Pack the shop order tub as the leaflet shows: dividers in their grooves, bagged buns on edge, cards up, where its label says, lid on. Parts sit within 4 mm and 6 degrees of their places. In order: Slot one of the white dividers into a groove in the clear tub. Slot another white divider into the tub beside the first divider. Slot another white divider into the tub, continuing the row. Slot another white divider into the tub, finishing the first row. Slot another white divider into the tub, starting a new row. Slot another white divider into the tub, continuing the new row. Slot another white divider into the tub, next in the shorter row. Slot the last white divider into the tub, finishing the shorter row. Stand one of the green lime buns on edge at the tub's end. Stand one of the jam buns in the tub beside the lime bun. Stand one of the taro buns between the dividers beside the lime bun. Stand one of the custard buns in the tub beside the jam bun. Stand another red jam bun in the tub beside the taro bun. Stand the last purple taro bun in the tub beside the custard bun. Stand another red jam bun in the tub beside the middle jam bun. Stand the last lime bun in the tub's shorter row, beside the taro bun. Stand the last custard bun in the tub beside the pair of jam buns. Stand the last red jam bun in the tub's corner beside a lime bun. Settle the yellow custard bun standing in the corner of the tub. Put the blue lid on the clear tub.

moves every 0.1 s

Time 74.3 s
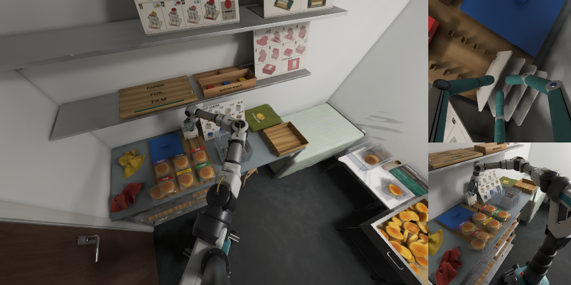C556 R448738443472596506467484593021t500483700i515509700m486509699e535657372 E432556

R500506498
R500513499500500499500
R500517499
R500514499
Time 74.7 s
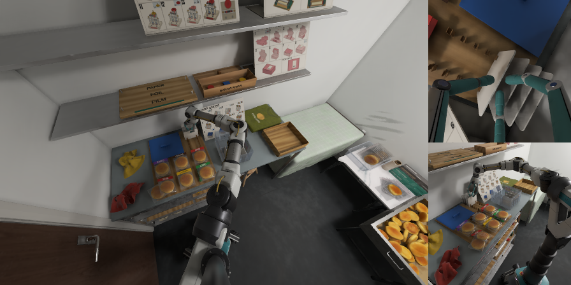C556 R448743443473596506467485593021t500483700i515509700m486509699e533657373 E432556

R501508498
hold
R501500498
hold
hold
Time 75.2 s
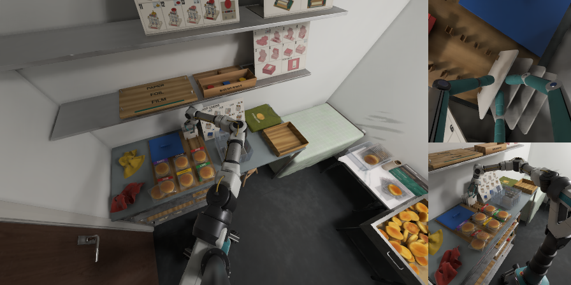C556 R449745443473596506467485593021t500483700i515509700m486509699e533658373 E432556

hold
R500499498t500506500i495497500m503498501
R500500497
R501501497t500506499i495497499m504497500
Rt500506500i495497500m505497500
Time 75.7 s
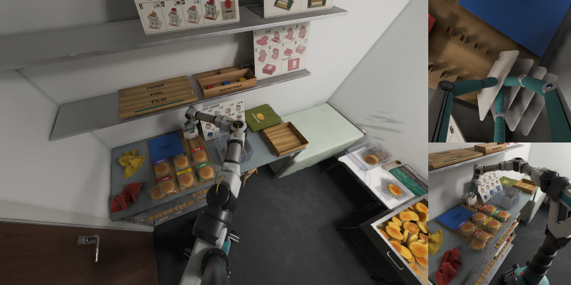C556 R449745443473596506467485593009t500490700i509506699m489506700e533658373 E432556

R501499498t500506500i496497500m505497500
Rt500501500i496497500m505497500
Rt500499499i495496499m500499499
R500497498t500505498i497497498m503497498
